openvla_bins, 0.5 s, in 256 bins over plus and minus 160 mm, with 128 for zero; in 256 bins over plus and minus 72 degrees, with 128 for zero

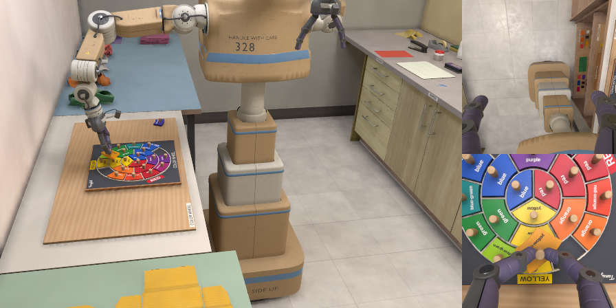R -445 -17 1657, 20 84 51, 13 49 -86, 6, tips 0 -11 145, 0 12 146. L 281 -341 1415, -3 87 49, -98 6 -17, 126, tips 0 75 146, 0 -74 147. Base. Camera 897, 3 -87 -49

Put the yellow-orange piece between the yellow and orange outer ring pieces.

121 163 106 127 150 141 0 128 128 128 128 128 128 128 128 128 128 128 128 255 128 128 128 128 128 128 128 128 128
